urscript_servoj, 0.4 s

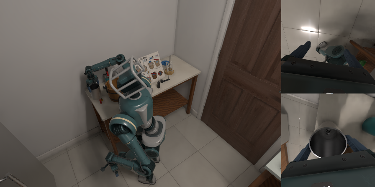R joints 116 39 -124 78 -67 79 -136, 547 -273 885, 1 0 -100, -22 -98 0, 110. L joints -45 20 6 126 20 -80 50, 159 302 551, 3 -2 -100, 69 -72 4, 110. Torso joints 266. Base. Camera -285 807 1939, 23 -70 -68, -96 -26 -6
servoj([2.0256, 0.6742, -2.1580, 1.3580, -1.1634, 1.3732, -2.3818]) # right
rq_move(0) # right
servoj([-0.7780, 0.3467, 0.1087, 2.2077, 0.3465, -1.3965, 0.8802]) # left
rq_move(0) # left
set_torso([0.266])
set_base([0.000, 0.000, 0.0000])

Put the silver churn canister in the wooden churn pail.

servoj([2.0248, 0.6749, -2.1576, 1.3578, -1.1643, 1.3727, -2.3821]) # right
rq_move(93) # right
set_base([0.000, 0.000, -0.0001])
